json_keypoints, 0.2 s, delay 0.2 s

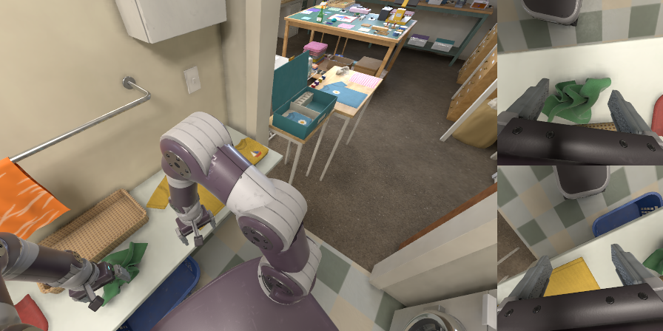R 344 -63 192, 0 0 -100, 0 100 0, 94. L 370 254 134, 0 0 -100, 0 100 0, 94. Base. Head -34 49. Camera 5 -41 887, 54 -37 -75, -57 -82 0
{"right": {"points": [343.9, -63.0, 311.9, 343.7, -120.2, 192.0, 343.8, -6.2, 191.7]}, "left": {"points": [370.5, 253.8, 253.8, 370.4, 310.5, 133.7, 370.4, 196.5, 133.9]}, "base": [0.0, 0.0, 0.000], "head": [-0.602, 0.852]}

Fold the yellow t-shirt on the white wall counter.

{"right": {"points": [344.2, -63.3, 311.7, 344.0, -120.6, 191.9, 344.0, -6.6, 191.6]}, "left": {"points": [370.8, 253.4, 253.8, 370.6, 310.0, 133.7, 370.6, 196.0, 134.0]}, "base": [58.7, -99.9, 0.096]}
